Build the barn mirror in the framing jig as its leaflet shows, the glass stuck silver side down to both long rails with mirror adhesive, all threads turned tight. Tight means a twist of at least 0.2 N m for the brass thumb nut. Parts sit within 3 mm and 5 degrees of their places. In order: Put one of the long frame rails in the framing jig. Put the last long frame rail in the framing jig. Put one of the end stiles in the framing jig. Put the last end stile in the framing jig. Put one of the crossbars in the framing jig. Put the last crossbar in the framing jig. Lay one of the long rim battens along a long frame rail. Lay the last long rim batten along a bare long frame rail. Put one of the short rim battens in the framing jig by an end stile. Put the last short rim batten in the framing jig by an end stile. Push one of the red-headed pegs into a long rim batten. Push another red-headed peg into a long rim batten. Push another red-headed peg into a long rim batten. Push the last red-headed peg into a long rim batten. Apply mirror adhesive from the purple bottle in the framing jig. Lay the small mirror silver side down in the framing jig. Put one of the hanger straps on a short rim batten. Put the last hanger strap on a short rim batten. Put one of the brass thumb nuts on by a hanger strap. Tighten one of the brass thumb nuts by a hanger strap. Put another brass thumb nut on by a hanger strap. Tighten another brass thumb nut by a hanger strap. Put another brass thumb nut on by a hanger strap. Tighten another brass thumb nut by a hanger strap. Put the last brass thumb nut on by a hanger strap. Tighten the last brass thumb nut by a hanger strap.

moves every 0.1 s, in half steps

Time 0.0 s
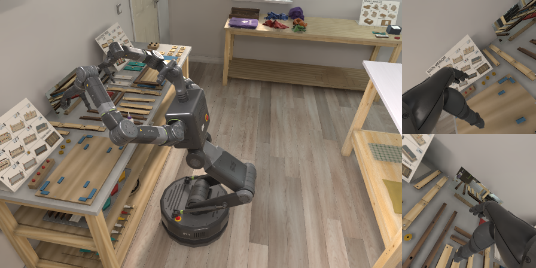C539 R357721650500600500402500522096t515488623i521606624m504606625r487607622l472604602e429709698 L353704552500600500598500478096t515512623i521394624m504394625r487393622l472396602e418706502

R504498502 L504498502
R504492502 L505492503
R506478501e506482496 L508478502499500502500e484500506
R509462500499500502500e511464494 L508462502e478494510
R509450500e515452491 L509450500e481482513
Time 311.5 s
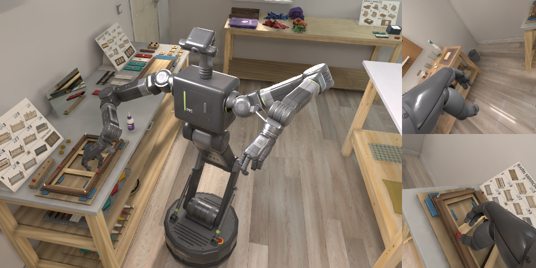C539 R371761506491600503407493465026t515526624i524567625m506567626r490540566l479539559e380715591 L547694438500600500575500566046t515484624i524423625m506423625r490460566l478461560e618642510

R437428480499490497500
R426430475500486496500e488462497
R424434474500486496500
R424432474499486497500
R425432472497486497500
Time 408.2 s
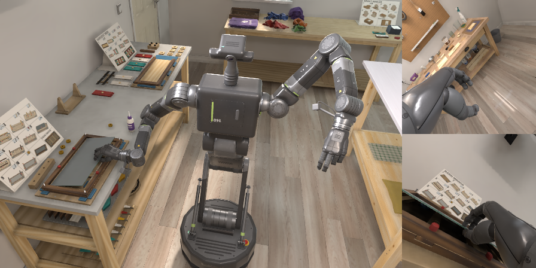C539 R371768526425563517438423515002t515539625i525556625m504557624r491538558l479541552e432744591 L615694444500600500548500588046t515484624i524423625m506423625r490460566l478461560e638623537

Rt500501500i499506500m501506499
Rt500501500i499506500m501506499
Ri501505500m500507500
Rt500502499i502505499m499508501
Ri502505499m499508501
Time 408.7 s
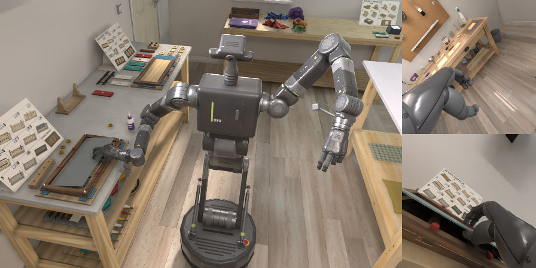C539 R370768526425564517438424516014t514537625i525563624m504568624r491538558l479541552e433744591 L615694444500600500548500588046t515484624i524423625m506423625r490460566l478461560e638623537

Ri502506500
hold
Rt500502500
Rt500501500
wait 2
R501498498499500497500
R501498498499500493500
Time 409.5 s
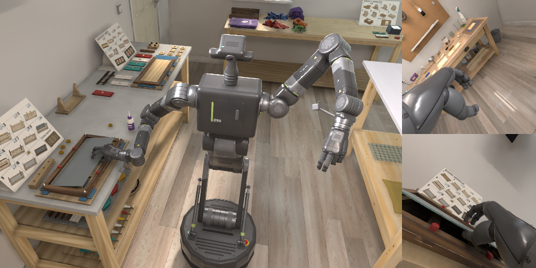C539 R370768526426565517437424516020t514536625i527569624m504573625r491538558l479541552e433743591 L615694444500600500548500588046t515484624i524423625m506423625r490460566l478461560e638623537

R501498498500500491500
R501496498500500491500
R501496498498500490500
R508496497497500488500
R537496491497500483500
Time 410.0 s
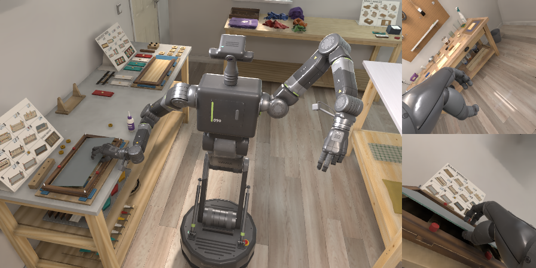C539 R371769526431571516431429517021t514535626i527569624m504573625r491538558l479541552e433743592 L615694444500600500548500588046t515484624i524423625m506423625r490460566l478461560e638623537

R564492485496500476500t500501500
R559482486495500472500e532528493
R535476492495500472500i498501501e524522491
R511478496496500476500i497501501m500500501
R494484499497500479500i497501501
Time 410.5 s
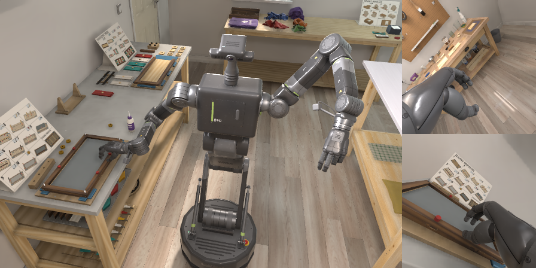C539 R383765524449585512418447520020t514536626i526570625m504573625r491538558l479541552e438748591 L616694444500600500548500588046t515484624i524423625m506423625r490460566l478461560e638623537

R484482501495500478500i497501501
R479476502495500473500i497501500
R479472502495500472500i498500500
R481474502495500472500
R484478501495500478500
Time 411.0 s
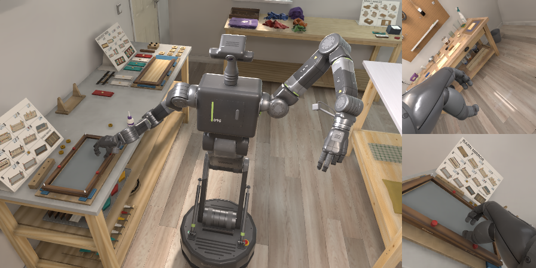C539 R379760525472596508407471522021t514536626i521571626m504573625r491538558l479541552e435748587 L615694444500600500548500588046t515484624i524423625m506423625r490460566l478461560e638623537

R489484499497500483500
R494490499
hold
R501500498
R501500498500500500500
hold
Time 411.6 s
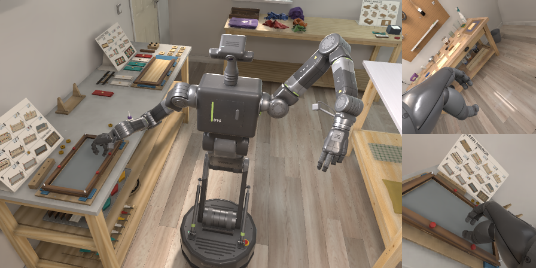C539 R378758525479598506405479522021t514536626i521571626m504573625r491538558l479541552e433748585 L615694444500600500548500588046t515484624i524423625m506423625r490460566l478461560e638623537

Rt500495501i499505501m500496498
Rt500480502i498514502m501483487r500500501
Rt501467501i496525500m502475471r500500502l500499502
Rt501467499i495525498m502478457r500501505l501497503
Rt501471495m502489469r499503507l500499504
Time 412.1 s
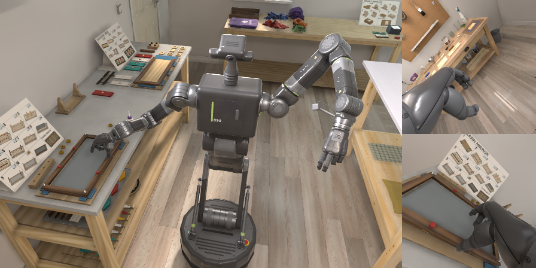C539 R378758525479598506405479522051t515506627i517597626m506546593r491538561l479540554e433748586 L615694444500600500548500588046t515484624i524423625m506423625r490460566l478461560e638623537

Rt500482496i498509498l500500503
Rm500499494l500500502
Rm500500495l500500502
R499498497t500506501i500498501l500500503
R484498501501494498500t500511501i500493501e495490511
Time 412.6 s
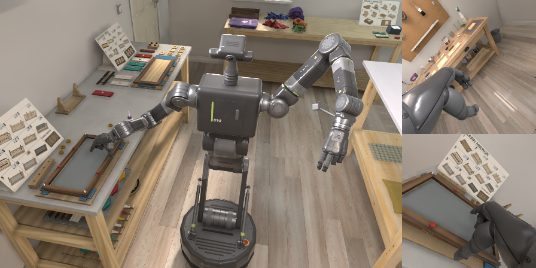C539 R377758525480598506405479522066t515492624i515602625m506543574r490540566l478539559e433748586 L615694444500600500548500588046t515484624i524423625m506423625r490460566l478461560e638623537

R464498507500486496500t500514501i500488501e495484520
R438498515501478494500t500511497i500488496e495480524
R417498522502472492500t500511491i500489491e491478524
R408498524502468492500t500512483i500489484e486474522
R405498525500466491500t501509486i501489487e481470518
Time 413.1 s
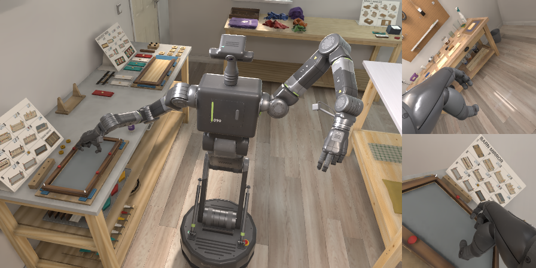C539 R359758530486599503401486499033t516513612i515580612m506543574r490540566l478539560e430742591 L615694445500600500548500588046t515484624i524423625m506423625r490460566l478461560e638623537

R406496523500466491500t501510491i502490492
R406496523500466491500t501511497i501490498
R409496522502466492500t500504498i500497498r500500499l501500499
R408496524502468492500t500498500i500499500r501500500l501500500
R408496524502468492500t500500501i500498500
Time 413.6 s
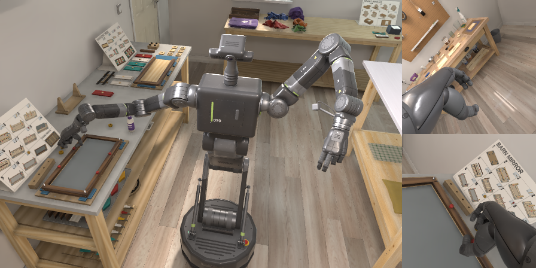C539 R334758537495600501405496469021t517521606i517571607m506543574r490540566l479539559e421732590 L615694444500600500548500588046t515484624i524423625m506423625r490460566l478461560e638623537

R410496523499468493500t500502500
R425496519501472494500t500504500
R446496513500480496500t500505498i501495498m500500499r499500499l500500499
R472496505501488498500t500501500i500500501m500501500r499500500l500499500
Rt500502499i500498499m500500499l500500499
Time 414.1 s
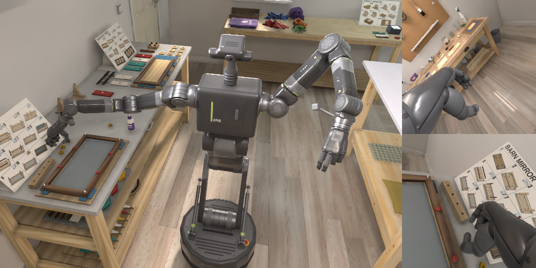C539 R319758541501600500412501452015t517526606i517567608m506544574r490540566l479539559e411721582 L615694444500600500548500588046t515484624i524423625m506423625r490460566l478461560e638623537

R501496498501500503500t500499501i499502501m500500501l500500501
hold
hold
Ri500501500 B496495494
B487487482
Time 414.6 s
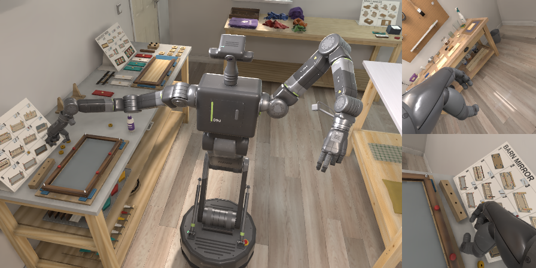C539 R319757544500600501412500453016t517525607i517569608m506543575r490540566l479539560e410721584 L614695444499600500549500587046t515484624i524423625m506423625r490460566l478461560e638623537

B477477468
B467467456
B461461448
B456458443
B455457441
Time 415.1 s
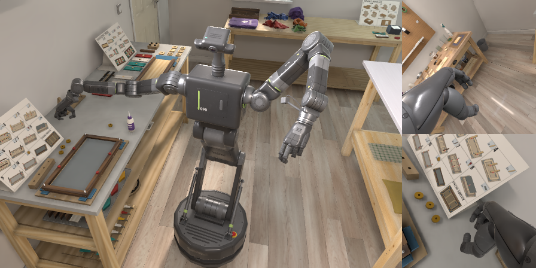C539 R308758606500600500405500470016t517525607i517569608m506543575r490540566l479539560e406721624 L580694456500600500564500577046t515484624i524423625m506423625r490460566l478461560e622623542

B457458443
B462463449
B468469457
B477478469
B488487483
